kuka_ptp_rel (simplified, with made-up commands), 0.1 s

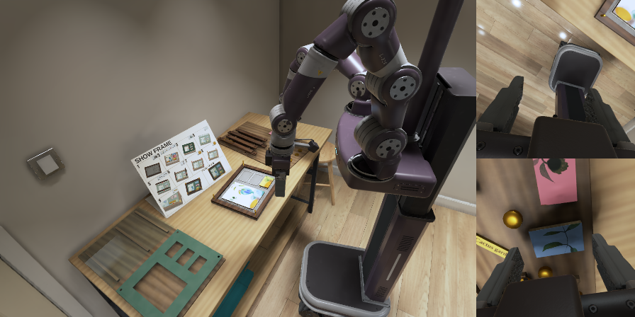R joints 37 57 30 72 0 21 -12, 397 -446 59, 0 0 -100, -43 -90 0, 88. L joints 17 3 17 129 0 29 -11, 316 266 320, 2 0 -100, 11 -99 0, 78. Torso joints 841. Base. Camera 225 854 870, 28 -75 -60, -95 -29 -9

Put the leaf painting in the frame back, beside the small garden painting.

R: PTP_REL {A1 0.09, A2 1.59, A3 -0.02, A4 -1.07, A5 -0.01, A6 -0.50, A7 -0.08}
